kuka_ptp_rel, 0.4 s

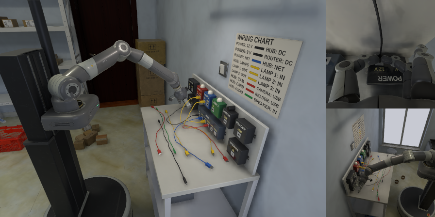R joints -53 66 -35 72 43 29 -107, 755 414 48, 47 16 -87, -24 97 5, 4, tips 0 -16 158, 30 102 174, 0 11 161, -30 95 176. Torso joints 780. Camera 507 -860 671, 4 89 -45, 100 -4 -1

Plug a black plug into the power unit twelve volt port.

PTP_REL {A1 4.91, A2 -4.90, A3 13.42, A4 9.01, A5 9.33, A6 -24.42, A7 -5.97}
GRIP(0.0)
SET_thumb({thumb_x 0.0, thumb_y 1.0, thumb_z -0.5})
SET_middle({middle_x 0.0, middle_y -1.5, middle_z -1.0})
